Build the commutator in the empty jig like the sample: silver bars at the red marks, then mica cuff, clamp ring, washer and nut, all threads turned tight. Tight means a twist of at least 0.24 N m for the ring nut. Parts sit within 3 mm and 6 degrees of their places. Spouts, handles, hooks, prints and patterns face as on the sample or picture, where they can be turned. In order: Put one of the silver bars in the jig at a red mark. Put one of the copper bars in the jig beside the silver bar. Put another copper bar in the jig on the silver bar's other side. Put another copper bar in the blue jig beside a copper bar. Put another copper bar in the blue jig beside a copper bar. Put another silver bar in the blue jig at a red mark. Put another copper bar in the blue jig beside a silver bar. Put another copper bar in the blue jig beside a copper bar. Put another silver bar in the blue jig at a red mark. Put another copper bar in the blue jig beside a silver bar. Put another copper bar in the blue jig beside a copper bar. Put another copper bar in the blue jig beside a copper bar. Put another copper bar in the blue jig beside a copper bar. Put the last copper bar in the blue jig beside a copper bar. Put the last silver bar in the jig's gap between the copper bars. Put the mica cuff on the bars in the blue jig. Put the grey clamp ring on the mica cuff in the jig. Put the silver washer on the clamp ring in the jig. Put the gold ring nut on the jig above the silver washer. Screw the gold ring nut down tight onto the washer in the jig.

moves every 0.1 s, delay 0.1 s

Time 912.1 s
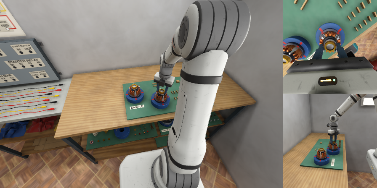C548 R534641384500600502592501461043e532523311

R500499500500444499500
R500500500500445500500
R500500499500445500500
R500500500500445500500
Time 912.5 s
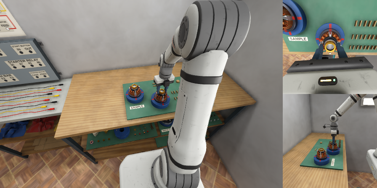C548 R535641384500600501593500537043e532523311

R500499500500444499500
R500500500500444499500
R500500500500445500500
R500500500500445500500
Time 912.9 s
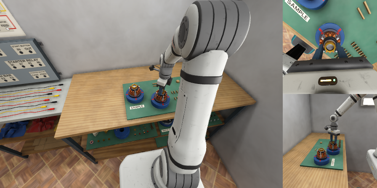C548 R534641384500600501539499592043e532523311

R500500500500445500500
R500500500500445499500
R500500500500452499500
R500499500500462500500
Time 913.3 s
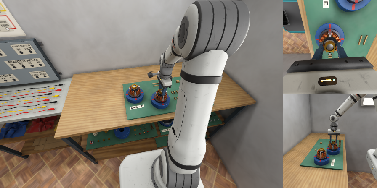C548 R534641384500600501473499596043e532523311

R500499500500478500500
R500500500500491500500
hold
hold
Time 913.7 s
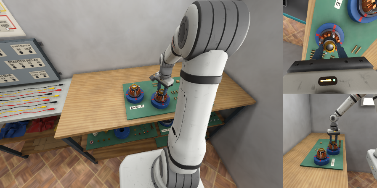C548 R534641384500600501441499580043e532523311

R500499499500500500460
R500499499500500500460
R500500500500500500460
hold
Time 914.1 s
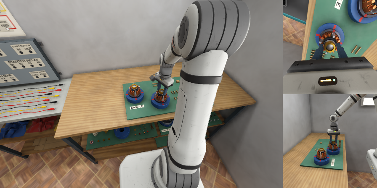C548 R534641384500600501441499580043e532523311

R500500500500500500490
R500500500500500500490
R500500500500501500490
R500500500500510500500
R500500500500522500500
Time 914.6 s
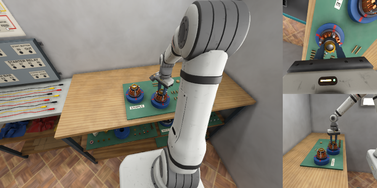C548 R534641384500600501442499581035e532523311

R501500500500536500500
R501500500500547500500
R501500500500553500500
R501500500500554500500
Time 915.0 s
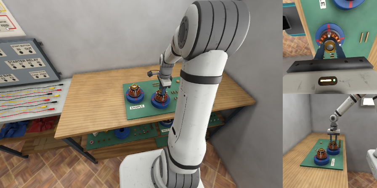C548 R534641384500600501492499600035e532523311

R501500499500555500500
R501500499501555500500
R501500499501555500500
R501500499500555500500
